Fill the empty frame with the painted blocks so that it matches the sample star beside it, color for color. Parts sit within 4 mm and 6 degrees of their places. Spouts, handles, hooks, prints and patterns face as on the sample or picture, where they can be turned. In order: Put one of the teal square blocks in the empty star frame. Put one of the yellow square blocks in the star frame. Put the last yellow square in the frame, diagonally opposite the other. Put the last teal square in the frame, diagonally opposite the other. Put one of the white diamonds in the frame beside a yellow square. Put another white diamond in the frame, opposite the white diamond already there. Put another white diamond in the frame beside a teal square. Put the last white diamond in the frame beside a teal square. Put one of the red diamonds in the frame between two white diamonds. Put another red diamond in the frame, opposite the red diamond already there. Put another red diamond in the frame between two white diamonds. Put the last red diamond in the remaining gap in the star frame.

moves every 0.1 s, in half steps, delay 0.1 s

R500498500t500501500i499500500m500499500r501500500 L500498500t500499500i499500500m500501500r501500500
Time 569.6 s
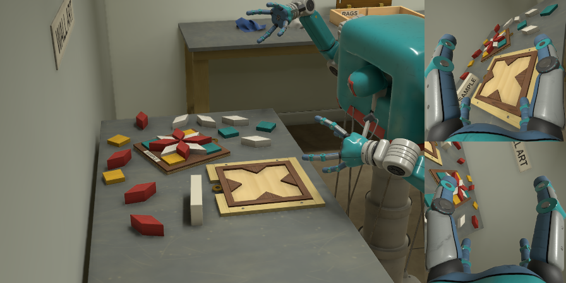C524 R543607724428512431432464564126t500427623i572500623m500572623r428500623e624657770 L569651572429516569568489573126t500573623i573500623m500427623r427500623e668682539

R498500498498500498500t500509500i491500500m500491500r509500500 L498498498500498498500t500491500i491500500m500509500r509500500
R493504493497498494500t500512500i488500500m500488500r512500500 L491498493499496496500t500488500i488500500m500512500r512500500
R486510486494498489500t500511500i489500500m500489500r511500500 L482498487501492492500t500489500i489500500m500511500r511500500
R476514477489498483500t500508499i490500499m500490499r510500499 L473498480500486488500t500492500i489500500m500511500r511500500
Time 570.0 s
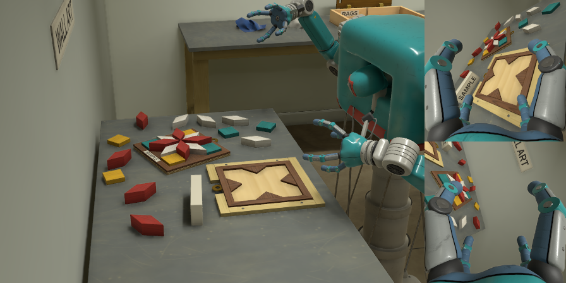C524 R541609723430513430430468564109t500439624i561500624m500561624r439500624e623657770 L567651571427518566565487575109t500561623i561500623m500439623r439500623e666682538

R469520470486496476500t500506500i497500500m500497500r503500500 L464498475499482482500t500494500i489500500m500511500r511500500
R464526463485496470500t500504500i496500500m500496500r504500500 L455498469501478478500t500495500i489500500m500511500r511500500
R463530455485496468500t500499501i492500501m500492501r508500501 L450500463502476475500t500495500i490500500m500510500r510500500
R462530453485496466500t500512501i473500498m500473498r527500498 L448500462502474475500t500494500i496500500m500504500r504500500
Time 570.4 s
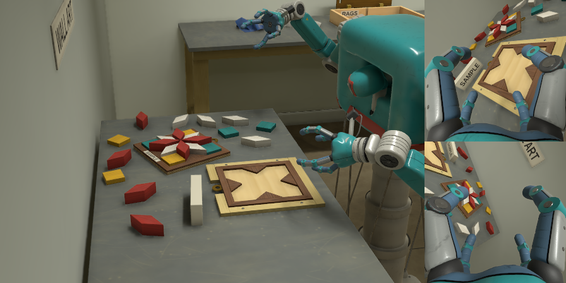C524 R535614716434518427425488565098t500445623i556500623m500556623r444500623e620654772 L559652565422528556552479582092t500555624i550500623m500450623r450500623e659681534

R464530451487498466500t500501500i499500500m500499500r501500500 L448500462502474475500t500492500i496500500m500504500r504500500e433494484
R466532449489500465500t500515498i486500498m500486498r514500498 L448500462502474475500t500500499i498500500m500502500r502500500e431492486
R469534446490500463500t500495499i513500500m500513500r487500500 L445500460504474475500t500494500i483500498m500517498r517500498e431486486
R471534444492502463500 L447500460506474475500t500499500i499500500m500501500r501500500
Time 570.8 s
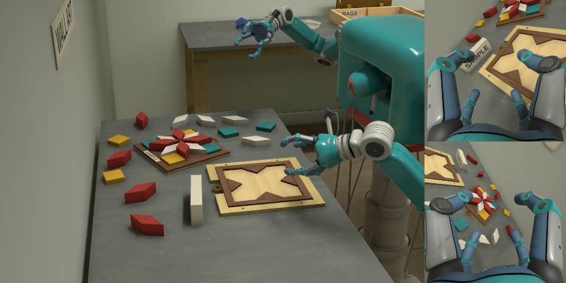C524 R526622703442529423425517563075t500454623i542500623m500542623r458500623e608645777 L546653555419544540528468591078t500549623i543500623m500457623r457500623e642679529

R473536443495504464500t500492500 L447500460506474475500i500500499m500500499r500500499
R475536443497504464500 L447502460506474475500t500498500i506500500m500494500r494500500
R477538443498506462500 L447502460506474475500
R479540444500508464500 L449502457507474477500e437474496
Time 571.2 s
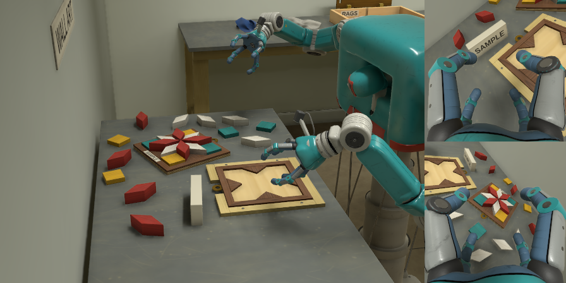C524 R520632690450542424435539565094t500446623i554500624m500554624r446500624e595635778 L534654546423557527503461592075t500546623i543500623m500457623r457500623e628673526

R482542446501512465500 L449502457509474476500e439474499
R484544450503514465500 L449502457511474476500e441470497
R485546454505516467500 L449504457509476478500e445466496
R485548458507518469500 L453504459509478480500e449468498
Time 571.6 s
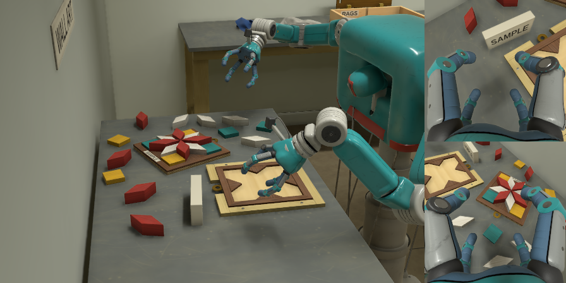C524 R516642679455555430453552571095t500446623i554500624m500554624r446500624e581631774 L523656536430569517479456587075t500545623i544500623m500456623r456500623e615666525

R488548461510522470500 L460502466509480482500e455470499
R489550467510524472500 L469500472508482485500e464474502
R488552476511526476500 L479500479504488489500
R489552481513530478500 L486500486503492493500
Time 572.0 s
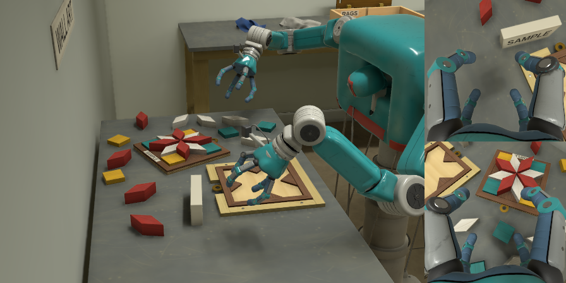C524 R513654672457569442477554581095t500446623i554500624m500554624r446500624e569635765 L515657529436576513463455581075t500545623i544500623m500456623r456500623e606661525

R488552490513532482500 L493498493
R485552496512532486500
R486552504511532490500
R485546510511532494500
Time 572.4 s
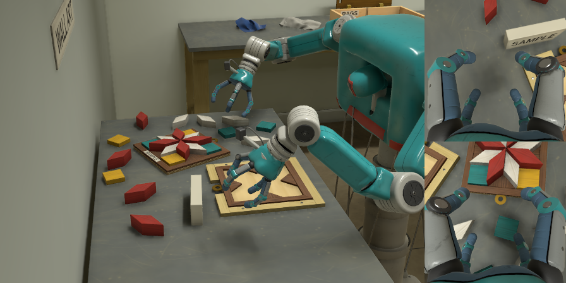C524 R510666671454579460503547588095t500446623i554500624m500554624r446500624e563641757 L514657528437577512461455580075t500545623i544500623m500456623r456500623e605660525

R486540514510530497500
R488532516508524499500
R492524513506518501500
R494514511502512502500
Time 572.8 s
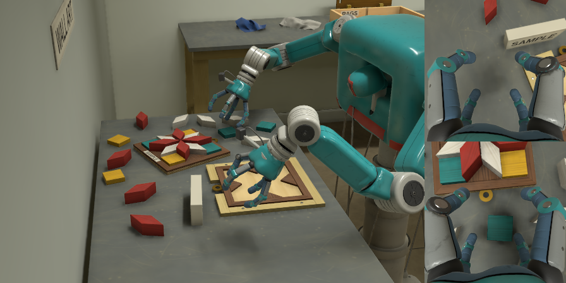C524 R507674675449582474521541589095t500446623i554500624m500554624r446500624e562646753 L514657528437576512461455580075t500545623i544500623m500456623r456500623e605660525

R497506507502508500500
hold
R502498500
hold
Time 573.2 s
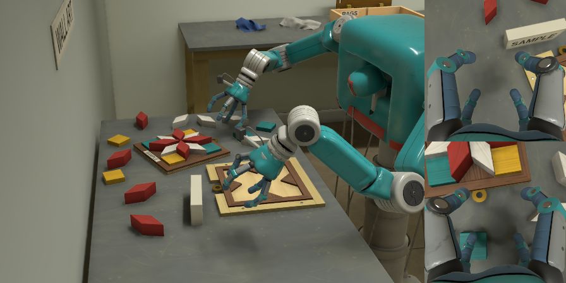C524 R507676676448582477524540588095t500446623i554500624m500554624r446500624e562646753 L514657528437576512461455580075t500545623i544500623m500456623r456500623e605660525

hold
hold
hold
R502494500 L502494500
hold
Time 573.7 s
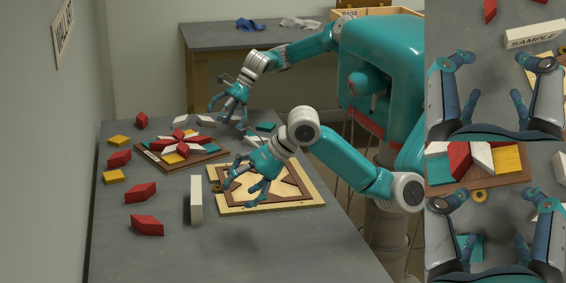C524 R507675676448582477524540588095t500446623i554500624m500554624r446500624e562646753 L514657528437577512461455580075t500545623i544500623m500456623r456500623e605660525

hold
R502496502t500499500
R502486502
R502476502
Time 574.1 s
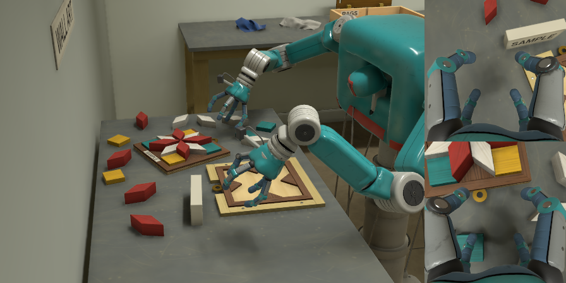C524 R507674676448582477524540588095t500445623i554500624m500554624r446500624e562646753 L514656528437576512461455580075t500545623i544500623m500456623r456500623e605659525

R502478500500510500500
R504488501500520500500
R508494501500528500500
R512496500500534498500
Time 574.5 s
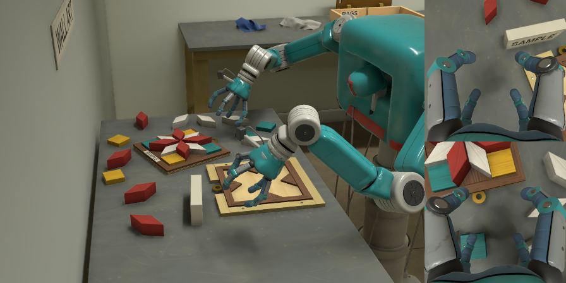C524 R508672676446582484535540585095t500445623i554500624m500554624r446500624e560646750 L514656528437576512461455580075t500545623i544500623m500456623r456500623e605659525

R512496500500536498500
R512498500500536498500
R512500502500536498500e480498475
R512500502500538498500e474484478
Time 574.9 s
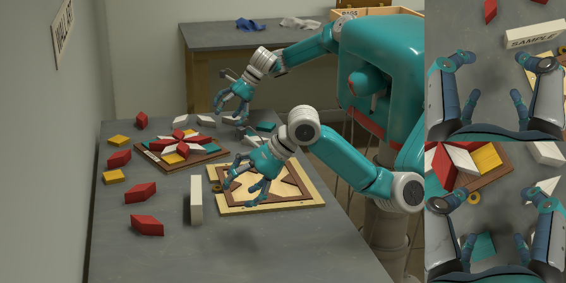C524 R510672676445583498557539572095t500445623i554500624m500554624r446500624e557648744 L514657528437576512461455580075t500545623i544500623m500456623r456500623e605660525

R512498502502538498500e472482478
R514500502500536498500e476486475
R514500502500536498500e478488475
R514500502500536498500e480488475
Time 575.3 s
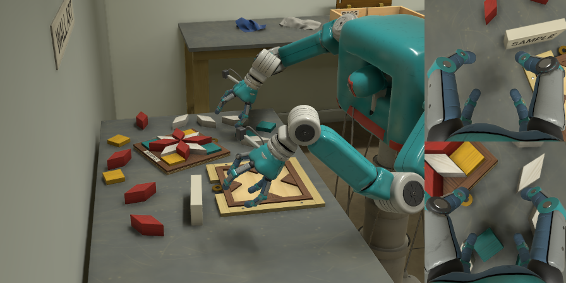C524 R513672677447584514575538553095t500445623i554500624m500554624r446500624e551645739 L514657528437576512461455580075t500545623i544500623m500456623r456500623e605660525

R514502500500536498500e480484475
R514504500500536498500e473464480
R516502502498536498500e469450484
R515502504498538498500e469444484
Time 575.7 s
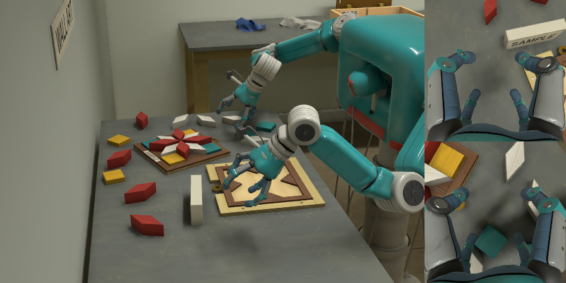C524 R516673678454585527587538531095t500445623i554500624m500554624r446500624e546638735 L514657528437576512461455580075t500545623i544500623m500456623r456500623e605660525

R514504502498538498500e473450482
R514504500498536498500e479460479
R514504502498536498500e485470480
R514506502498536498500e487476482
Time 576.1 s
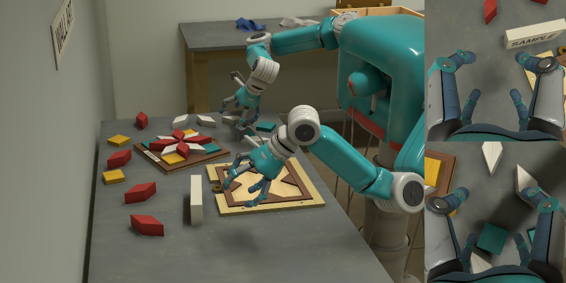C524 R519675678464585538593537505095t500445623i554500624m500554624r446500624e541629731 L514656528437576512461455580075t500545623i544500623m500456623r456500623e605659525

R512508502498534498500e489482481
R510508500500532498500e492490485
R508506501500528498500e494492487
R506504501498522498500e495486491
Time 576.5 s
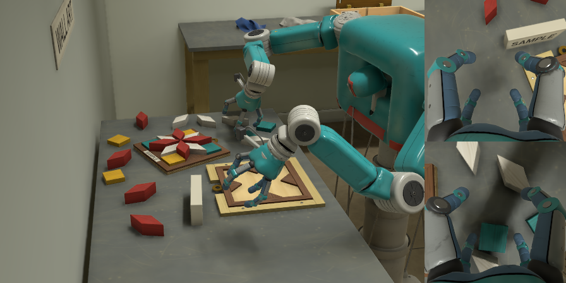C524 R521677679475586545592536483095t500445623i554500624m500554624r446500624e539626727 L514656528437576512461455580075t500545623i544500623m500456623r456500623e605659525

R504502501498514500500e495482495
R504500501500510500500
hold
hold
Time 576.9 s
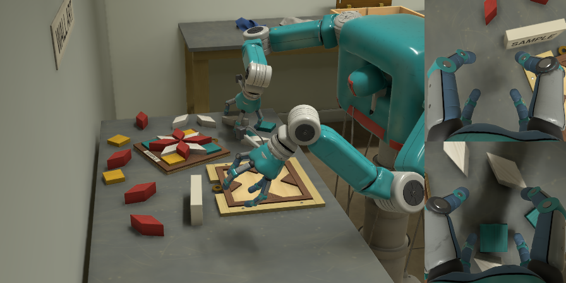C524 R522678679479586546590535475095t500445623i554500624m500554624r446500624e538624726 L514656528437576512461455580075t500545623i544500623m500456623r456500623e605659525

hold
R500506500e498492500
R498512498498498500500e498490498
R498516498e498492498
